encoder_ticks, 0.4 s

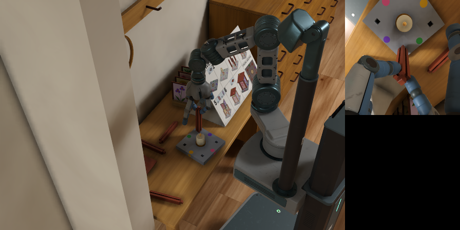R joints 32 -65 -4 130 0 54 30, 430 58 959, 0 0 -100, 100 5 0, 15, tips 0 -17 157, 97 0 156, 0 17 157, -97 0 156. Torso joints 585. Base. Camera -423 1075 2224, 51 -51 -70, -74 -67 -6
2417,1308,2007,3525,2050,2657,2384,15,0,-17,157,97,0,156,0,17,157,-97,0,156,585,0,0,2048

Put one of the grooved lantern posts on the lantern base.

2410,1304,2010,3531,2050,2647,2395,0,0,-10,153,97,0,156,0,6,151,-97,0,156,585,0,0,2048
